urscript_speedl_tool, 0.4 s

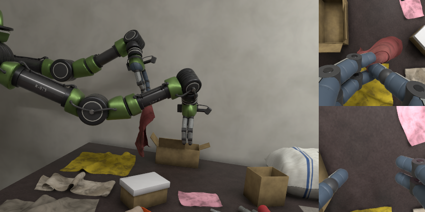R 136 263 1007, 6 100 -1, -21 1 -98, 60, tips 0 -39 146, 12 38 147, -12 37 147. L -51 103 1093, 37 93 -8, -21 0 -98, 0, tips 0 3 144, 12 -4 147, -12 -1 146. Camera 444, 1 14 99, 100 -8 0

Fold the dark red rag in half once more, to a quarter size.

speedl(in_tool([0.000, 0.000, 0.000, 0.00, 0.00, 0.00]), a=5) # right
rq_move(133) # right
set_thumb([0.000, 0.000, 0.000]) # right
set_index([0.000, 0.000, 0.000]) # right
set_middle([0.000, 0.000, 0.000]) # right
speedl(in_tool([0.000, 0.000, 0.000, 0.00, 0.00, 0.00]), a=5) # left
rq_move(255) # left
set_thumb([0.000, 0.000, 0.000]) # left
set_index([0.000, 0.000, 0.000]) # left
set_middle([0.000, 0.000, 0.000]) # left
